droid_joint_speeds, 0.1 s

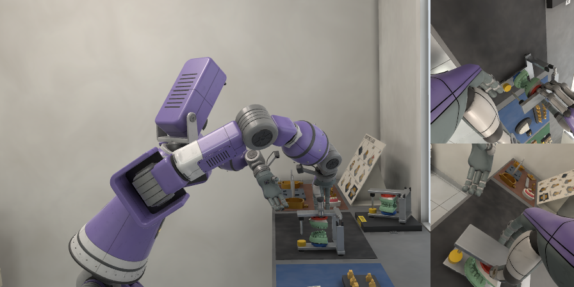R joints 153 1 -138 73 -2 42 111, 544 101 130, -1 -1 -100, 0 100 -1, 38, tips 15 20 124, 21 73 125, 4 73 126, -13 73 121. L joints -46 81 72 125 130 -45 103, 422 220 166, 25 -97 3, -25 -3 97, 86, tips 15 3 125, 21 -97 126, 4 -97 126, -12 -98 122. Torso joints 336. Base. Camera 401 -1424 558, -12 99 -12, 99 11 -6

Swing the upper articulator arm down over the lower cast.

[-0.07, 0.03, 0.06, -0.03, -0.11, 0.02, 0.02, 0.76, 0.000, 0.000, 0.000, 0.000, 0.000, 0.000, 0.000, 0.000, 0.000, 0.000, 0.000, 0.000, 0.00, 0.00, 0.00, 0.00, 0.00, 0.00, 0.01, 0.11, 0.000, 0.000, 0.000, 0.000, 0.000, 0.000, 0.000, 0.000, 0.000, 0.000, 0.000, 0.000, -0.001, 0.000, 0.000, 0.00]
